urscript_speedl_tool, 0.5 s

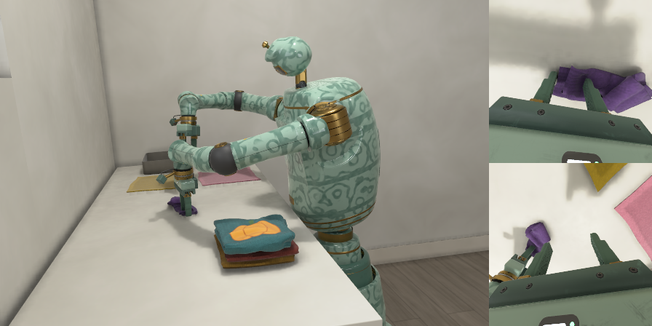R -245 316 1661, -6 99 -15, 37 16 92, 70. L -236 468 1409, -3 100 5, -39 -6 92, 49. Base. Camera 1282, -1 22 98, 100 6 0

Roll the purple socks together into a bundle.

speedl(in_tool([0.000, 0.000, 0.000, 0.00, 0.00, 0.00]), a=5) # right
rq_move(94) # right
speedl(in_tool([0.000, 0.008, 0.001, 0.00, 0.00, 0.00]), a=5) # left
rq_move(169) # left
set_base([0.000, 0.000, 0.000])
